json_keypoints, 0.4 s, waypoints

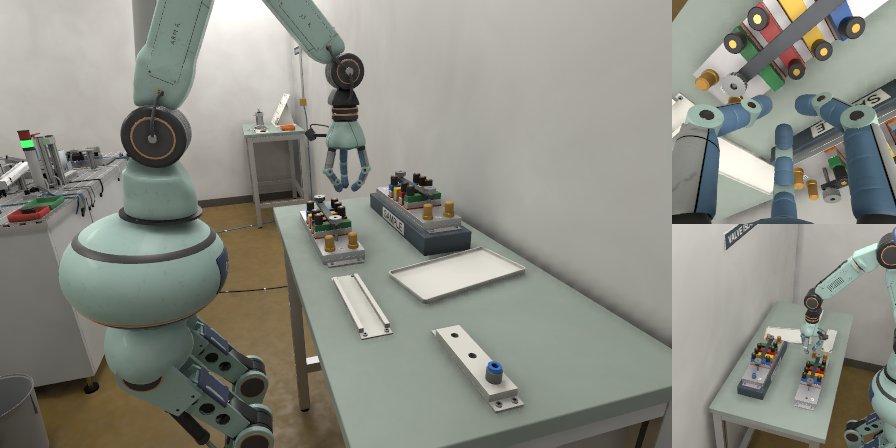R 364 -3 144, -1 1 -100, 93 37 -1, 25, tips 0 -21 146, 18 10 146, -17 10 146. Base. Camera 125 -886 390, 22 91 -35, 97 -25 -4
{"arm": {"points": [365.6, -3.7, 264.5, 343.4, -10.8, 144.7, 384.9, 5.8, 144.3], "thumb": [0.0, -20.8, 146.3], "index": [17.8, 9.8, 146.3], "middle": [-17.2, 10.0, 146.4]}, "base": [0.0, 0.0, 0.000]}

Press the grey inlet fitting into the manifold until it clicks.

{"arm": {"points": [377.4, -154.0, 273.7, 354.1, -155.7, 153.8, 399.3, -150.9, 153.6], "thumb": [0.0, -21.0, 146.3], "index": [17.9, 9.9, 146.3], "middle": [-17.7, 10.1, 146.6]}, "base": [0.0, -0.1, 0.000]}
